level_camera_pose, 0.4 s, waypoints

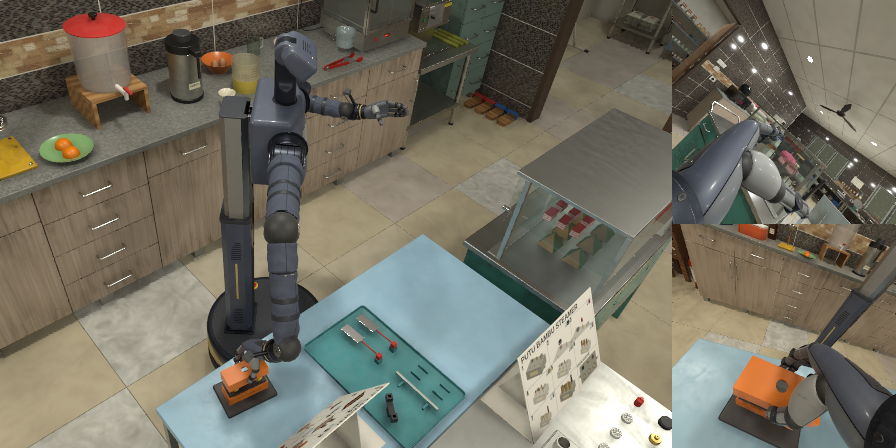R -138 1415 925, -27 95 -19, -53 2 85, 50, tips 14 11 125, 24 76 125, 7 76 125, -9 41 58, -20 38 54. L 327 1138 1928, 51 -8 -86, -80 33 -50, 96, tips 15 12 123, 21 -106 124, 4 -106 125, -13 -107 122, -28 -104 102. Base. Camera 2308, 6 67 74, 100 -9 0
R466854481473595481447502585050t500500500i500500500m500500500r500500500l500500500 L582784732551492414420533450096t500500500i500500500m500500500r500500500l500500500 B500500500

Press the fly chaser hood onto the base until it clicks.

R465854481473595482448502585035t503537491i498481496m499481494r500500499l501500500
